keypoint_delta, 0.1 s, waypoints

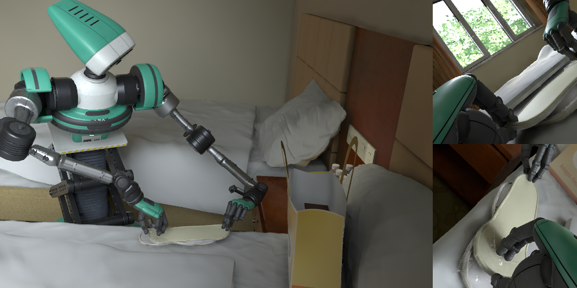R -179 788 1291, -3 100 0, 99 3 15, 25, tips 15 30 124, 24 70 126, 7 70 127, -10 40 65, -21 39 58. L 77 785 1337, -40 68 -62, 36 74 57, 0, tips 15 -35 124, 23 -47 125, 6 -47 126, -10 -43 56, -22 -42 51. Camera 819, 2 34 94, 100 -5 0

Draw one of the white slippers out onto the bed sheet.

R497503499515500502484500497t500500500i500495500m499491497r500500500l500500500 L507499503506502498506502498t505461479i493518491m497520486r500501501l500500500
